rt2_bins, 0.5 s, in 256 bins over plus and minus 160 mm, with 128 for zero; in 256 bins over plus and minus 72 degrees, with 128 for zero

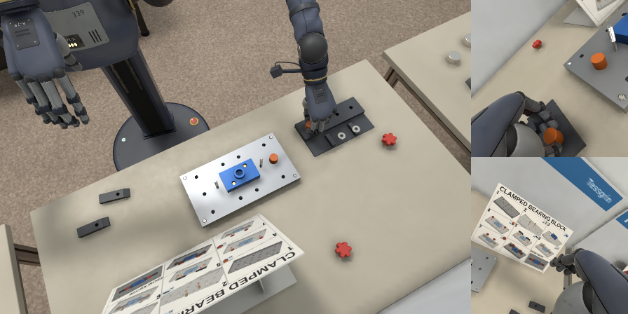R 438 54 403, 0 0 -100, 100 0 0, 96, tips 15 -12 123, 21 106 124, 4 106 125, -13 107 122, -28 104 102. L 434 546 39, 0 0 -100, -100 -3 0, 18, tips 15 -31 123, 23 -64 125, 6 -64 125, -10 -41 63, -21 -39 57. Base. Camera 826 253 825, -41 6 -91, 26 96 -5

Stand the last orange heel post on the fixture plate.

0 128 128 128 128 128 128 0 128 128 128 128 128 128 128 128 128 128 128 128 128 128 128 140 91 165 128 128 126 248 127 128 128 128 129 128 128 129 127 128 128 126 128 128 126 128 128 128
